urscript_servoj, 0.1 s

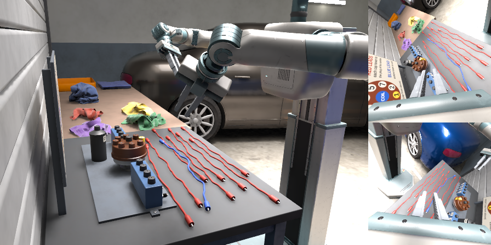R joints 102 74 -95 116 -46 71 -89, 461 -268 302, -11 68 -72, 83 46 31, 22. L joints 89 57 -85 92 -55 65 -99, 647 232 272, 7 -71 -70, -78 40 -48, 22. Torso joints 740. Base. Camera 964 982 471, -38 -88 -28, -92 39 2
servoj([1.7734, 1.2995, -1.6564, 2.0279, -0.8103, 1.2450, -1.5599]) # right
rq_move(211) # right
servoj([1.5491, 0.9951, -1.4817, 1.6100, -0.9525, 1.1392, -1.7206]) # left
rq_move(211) # left
set_torso([0.740])
set_base([0.000, 0.000, 0.0000])

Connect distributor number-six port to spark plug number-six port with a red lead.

servoj([1.7103, 1.3562, -1.6731, 2.0233, -0.7337, 1.1396, -1.5039]) # right
servoj([1.4837, 1.0425, -1.4741, 1.6602, -0.8801, 1.0174, -1.5906]) # left
set_base([0.000, 0.000, 0.0003])
